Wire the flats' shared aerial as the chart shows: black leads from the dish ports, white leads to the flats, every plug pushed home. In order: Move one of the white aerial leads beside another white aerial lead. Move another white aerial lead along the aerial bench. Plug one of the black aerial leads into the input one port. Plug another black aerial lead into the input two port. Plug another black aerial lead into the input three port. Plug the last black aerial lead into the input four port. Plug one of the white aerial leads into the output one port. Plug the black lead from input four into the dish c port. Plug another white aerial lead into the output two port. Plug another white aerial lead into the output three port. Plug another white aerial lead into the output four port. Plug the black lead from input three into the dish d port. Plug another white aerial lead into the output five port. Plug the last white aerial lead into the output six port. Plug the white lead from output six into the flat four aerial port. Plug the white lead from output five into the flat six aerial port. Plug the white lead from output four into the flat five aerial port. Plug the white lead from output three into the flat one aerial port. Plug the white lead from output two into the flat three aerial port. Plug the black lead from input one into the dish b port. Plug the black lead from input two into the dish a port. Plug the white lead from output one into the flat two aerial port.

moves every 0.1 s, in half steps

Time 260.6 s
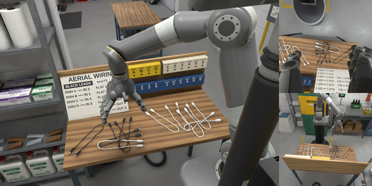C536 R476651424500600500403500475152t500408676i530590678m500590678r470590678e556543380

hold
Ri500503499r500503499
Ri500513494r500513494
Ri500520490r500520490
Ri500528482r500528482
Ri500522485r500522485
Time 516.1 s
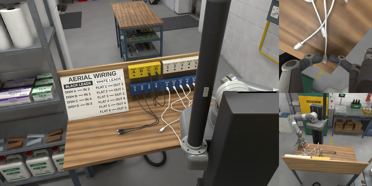C536 R610724479497600503575501566017t500479657i530624657m500519660r470625657e678646404

R500538498e502490500
R500532500e502498500
R500528500e498510498
R500516500e499508496
Re500502498
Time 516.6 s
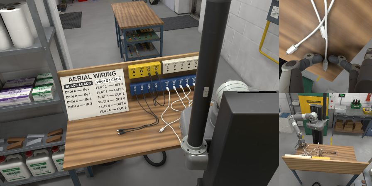C536 R610732479496600504576500565017t500479657i530624657m500519660r470625657e678646404

hold
R500500500
Rt500504501m500496500
R500496500t500505501m500495500
R500492500m500495500
Rt500504500m500495500
Rt500504500m500495500
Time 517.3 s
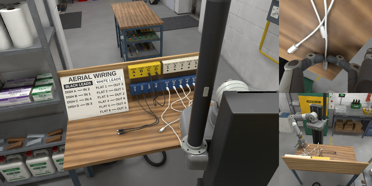C536 R610731479496600504576500565007t500483658i530624657m500514660r470625657e678645404

Rt500504500m500495500
Rt500504500m500495500
Rt500505499m500494499
Rt500502498m500496498r500499501
Rt500505496i500497503m500491495r500496504
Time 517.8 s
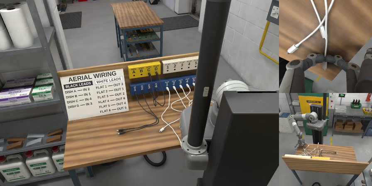C536 R610731479496600504576500565000t500486659i530624657m500510661r470624657e678645404

Rt500504497i500496504m500493496r500495504
Ri500495504r500494505
Rr500493505
hold
R500498500
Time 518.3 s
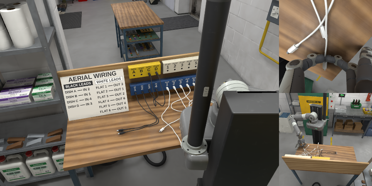C536 R610731479496600504576500565000t500486659i530615665m500509661r470616663e678645404

R500492500
R500482500
R500470500498500498500
R500462500495500497500
R498464502495500495500
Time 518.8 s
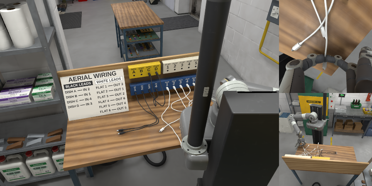C536 R610725479498600503576500565000t500486659i530615666m500509661r470615664e679641406

R498470500495500495500
R500482500
R500494500498498500500i500505496r500501500
R500498500
hold
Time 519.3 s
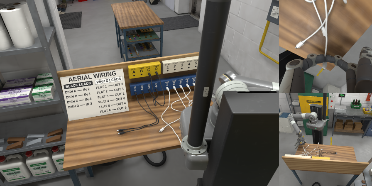C536 R610721479499600500575500566000t500486659i530616665m500509661r470616664e679637409

hold
R496490509502488498500e499496515
R490476520503472495500
R481460536505456495500
R475448548509442494500
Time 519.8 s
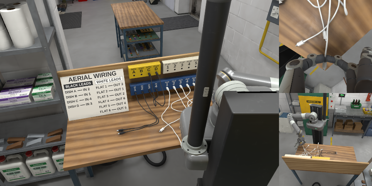C536 R608715484502600503561497579000t500486659i530617664m500509661r470616664e679632416

R474442552511432492500e494442554
R472442553513428493500
R472448553518428496500
R473454550522428498500e498464502
R475458548524428499500e502486487
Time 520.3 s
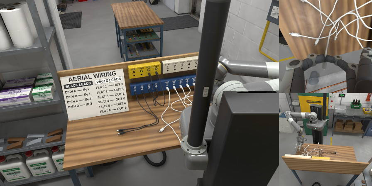C536 R600700499501598519496481598000t500486659i530617664m500509661r470616664e677617426

R476466545525430503500
R477472547526430509500
R478472545527432513500
R480474545525434515500
R481474547522436518500t500505497i500502499m500492496r500498501
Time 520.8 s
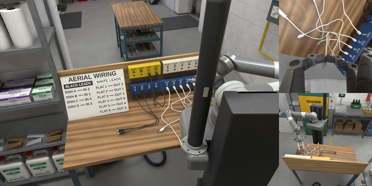C536 R593692512475590535439458567000t500486659i530617664m500509661r470616664e679619418

R481476547518442521500i500501499m500491495r500497502
R484478544516450521500t500504498m500494497
R486478544513454522500r500501500
R485476546510456520500i500499501
R483476546508454521500r500501499e487490556
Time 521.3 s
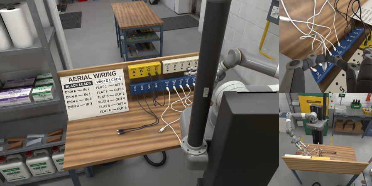C536 R588685524444578526425438525000t500486658i530618663m500509661r470616665e678628422

R481476549507454523500i500499500r500504497
R482474553505452526500i500502498
R480474555501450526500i500502498
R479480559500458520500i500499501
R478490555501470514500
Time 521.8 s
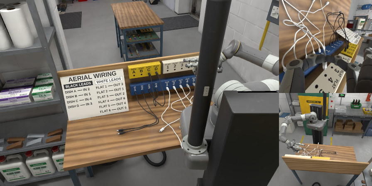C536 R582677539422563498438422491000t500486658i530618662m500509661r470619662e669630447

R485500546500484508500e460514563
R491506538
R495508525500500500500
hold
hold
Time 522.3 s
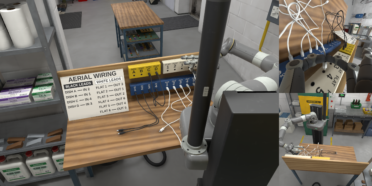C536 R580678547420559492442420486000t500486658i530616664m500509661r470619662e662631458

hold
hold
hold
hold
hold
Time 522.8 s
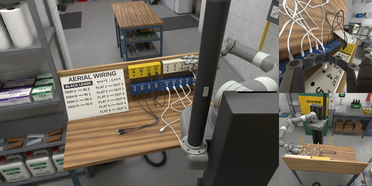C536 R580678547420560492442420486000t500486658i530616664m500509661r470619662e662631457

R498500502
R499498506496500499500
R498498511491502498500
R498500513
R496502511
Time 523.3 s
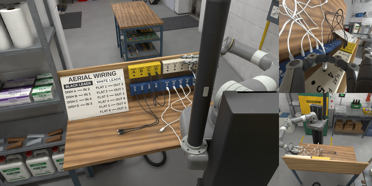C536 R579678549421560491441420490000t500486659i530616664m500509661r470619662e660630460

R496500511
R496500511
R498500513500502500500
R499500515502506502500
R499498516504506501500
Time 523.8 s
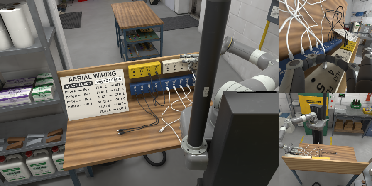C536 R579678552420560493441420491000t500486658i530616664m500509661r470619662e659630462

R499500516504504499500
R498500519
R498500521500502500500m500493496
Rt500505497i500499500m500492495r500499500
hold
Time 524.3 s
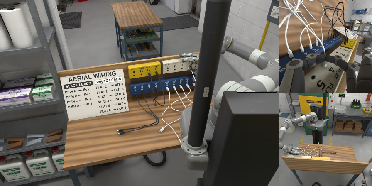C536 R579678554420560494441420491000t500486659i530615665m500509661r470618663e658630463

Rt500506496i500497502m500490494r500499500
hold
R501500506t500507496i500496503m500489494r500503497
R500500502
R502500500t500508495i500496502m500488492r500504497
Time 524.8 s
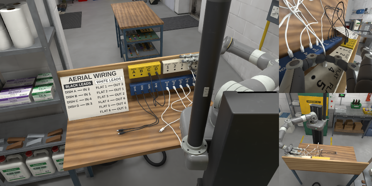C536 R579678554420560495441420491000t500486659i530611667m500509661r470611668e658630463

R502500498
Rt500509495i500497502m500486492r500504497
R502500498
Rt500510494i500497502m500485490r500501499
Ri500496502m500484490
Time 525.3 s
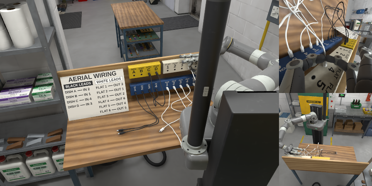C536 R579678554420560495441420491000t500487659i530607670m500509661r470612668e659630462

Rr500503498
Rt500506495i500503498m500489492r500505496
Rt500498498i500512492m500501497r500509493
Rt500492499i500515490m500509499r500506495
Rt500492500i500513491m500510500r500514489
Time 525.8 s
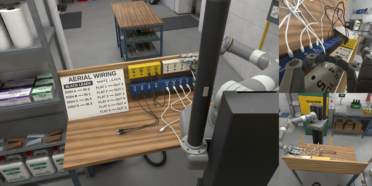C536 R579678554420560495441420491002t500485657i530614665m500511659r470614666e659630462

Rt500493501i500509493m500510501
Ri500506495m500504500
Rt500499500m500501500r500504496
R502498498
R513492493r500501499
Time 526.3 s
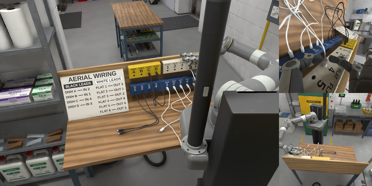C536 R579678554420560495441420491017t500479658i530624657m500519660r470622659e659630462

R526482487r500504496
R531478480500500498500e518492478
R529478474501500494500r500504497
R520482459502498481500
R512484438504496467500r500502498
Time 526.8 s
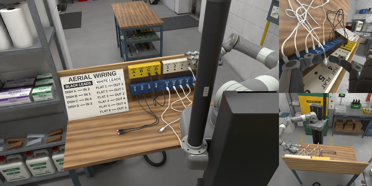C536 R586673547425565495435425490017t500479658i530624657m500519660r470624657e665624455

R504484418505498452500
R501484404505498442500e515382452
R501486400504496438500e498374460
R501486402504496440500e480368469
R500488406503498442500e467374478
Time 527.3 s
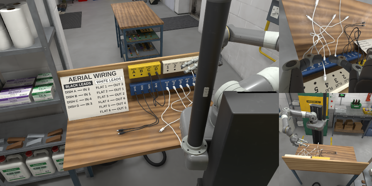C536 R588670521468595498406468486017t500479658i530624657m500519660r470625657e667593442

R500490416502498449500e455390491
R498492439502498461500e459418498
R498494462501498473500
R500496482
R501498494497500496500
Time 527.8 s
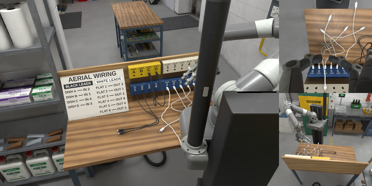C536 R588668506499600501401500485017t500479658i530624657m500519660r470625657e658573440

hold
R498500502500500500500
hold
R500500500 B499500499
B495500489
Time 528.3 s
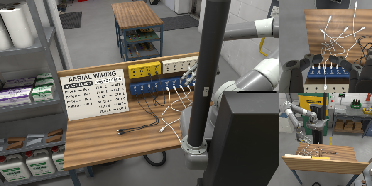C536 R588668506500600500401500485017t500479658i530624657m500519660r470625657e658573441

B487500472
R504498497 B481501458
B479501454
B482501462
B490500479
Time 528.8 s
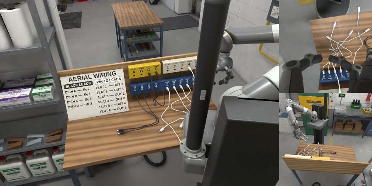C536 R604668495500600500400500499017t500479658i530624657m500519660r470625657e664573420

hold
R496502503
hold
R500498498
hold
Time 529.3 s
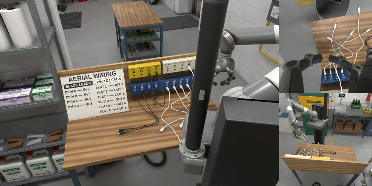C536 R605668494500600500400500500017t500479658i530624657m500519660r470625657e664573419

hold
hold
hold
R497506496500514500500
R495514495500530500500
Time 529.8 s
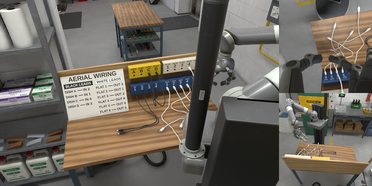C536 R605669494500600500400500504017t500479658i530624657m500519660r470625657e664573419

R492522491500546500500
R491528485500560500500e507514505
R489532484500568500500e509520506
R487532484500574500500e509518506
R487528484500576500500e507516507
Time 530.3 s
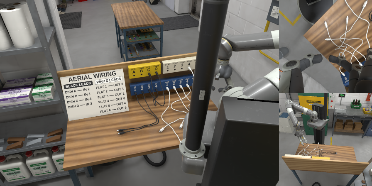C536 R602676491500600500419500559017t500479658i530624657m500519660r470625657e665576421

R489526484500574500500e507516505
R489520484500574500500e507514503
R488516482500574500500e506512501
R489510484500574500500e506510501
R489506484500574502500e506510499
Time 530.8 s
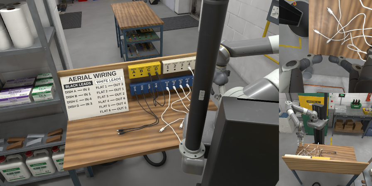C536 R599682486501600500479500598017t500479658i530624657m500519660r470625657e667580423

R487504484500576502500e506512499
R488504482500576500500e506512499
R488508482500574500500e506514501
R489512484500574500500e507518503
R488524482500574500500e506524509
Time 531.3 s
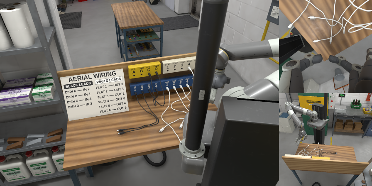C536 R595684481500600500550500586017t500479658i530624657m500519660r470625657e668584423

R487534484500574500500e509530513
R487546484500576500500e510542518
R488556482500576500500e510548518
R488566482502574500500e510556520
R486570482502572500500e509566523
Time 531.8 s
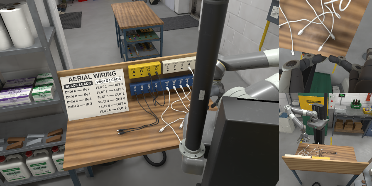C536 R592698477500600500595500530017t500479658i530624657m500519660r470625657e671596428

R487566484500566500500
R491560487500560500500
R494544491502544500500
R496528493502528500500
R497512496
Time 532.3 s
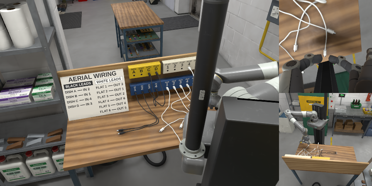C536 R589712474500600500598500482017t500479658i530624657m500519660r470625657e672610431

R500502498500502500500
R500500500500500500500
R500500500
R500504500
R500522500
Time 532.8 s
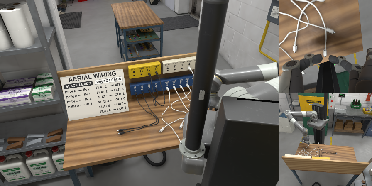C536 R589714473500600500598500480017t500479658i530624657m500519660r470625657e672611431

R500542500e500528508
R500554502500498500500e498540511
R500558502
R500550500
R500538500
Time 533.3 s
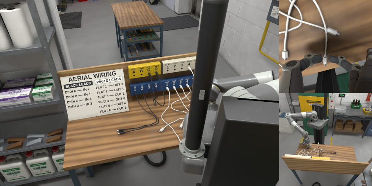C536 R589728474500600500598500481017t500479658i530624657m500519660r470625657e672620434

R500532500
R500528500
R500516500
hold
hold
Rt500504500m500496500
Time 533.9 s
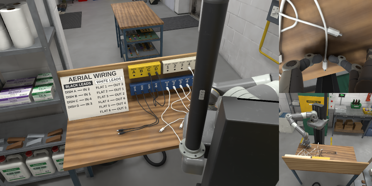C536 R589733474500600500598500481017t500479658i530624657m500519660r470625657e671623435

Rt500505500m500495500
Rm500495500
Rt500504500m500495500
Rt500503500m500495500
Rt500503500m500495500
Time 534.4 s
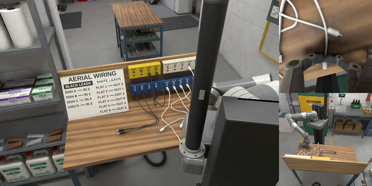C536 R589733474500600500598500481004t500485658i530624657m500512660r470625657e671623435

Rt500504500m500495500
Rt500504500m500495500
Rt500501499m500496498r500499501
Rt500503497i500496503m500493496r500496504
R500498500t500504497i500494505r500494505
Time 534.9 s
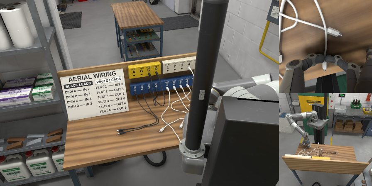C536 R589733474500600500598500481000t500486658i530622659m500509660r470623658e671623435

R500492500i500494505
R500482500i500496504
R500470498i500496503r500496503
R500462498
R500462500i500498501
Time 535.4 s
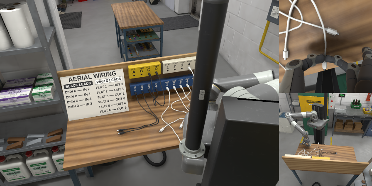C536 R590725474500600500598500481000t500486658i530615664m500509660r470616664e672619434

R500470500
R500484500
hold
hold
R499484504500486498500
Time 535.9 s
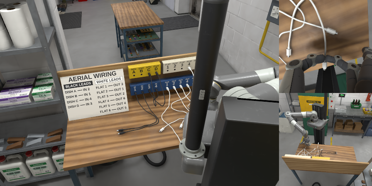C536 R590722473500600500599500483000t500486658i530616664m500509660r470616664e672616433

R500466508499470496500e494464509
R500450510499454496500e487446509
R502438512499442494500e485426507
R503428514498434492500e479412506
R501422514500428492500e479410496
